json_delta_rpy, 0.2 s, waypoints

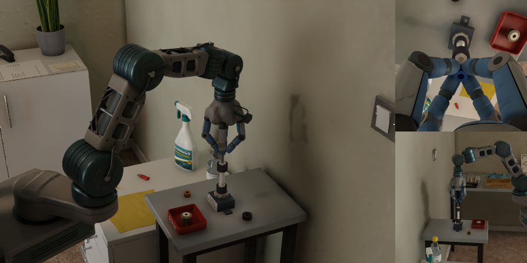R 552 -186 204, 0 0 -100, -63 78 0, 12, tips 0 -16 156, 15 0 156, 0 15 156, -15 0 156. Base. Camera -509 -1151 1028, 62 63 -47, 71 -70 1

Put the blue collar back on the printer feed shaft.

{"arm": {"position": {"x": 0.1, "y": -0.1, "z": -5.7}, "rotation": {"roll": 0.0, "pitch": -0.1, "yaw": -0.2}, "grip": 0.00, "thumb": {"thumb_x": 0.0, "thumb_y": 7.3, "thumb_z": -4.0}, "index": {"index_x": -12.1, "index_y": 0.0, "index_z": -6.1}, "middle": {"middle_x": 0.0, "middle_y": -12.6, "middle_z": -6.9}, "ring": {"ring_x": 12.9, "ring_y": 0.0, "ring_z": -7.0}}}
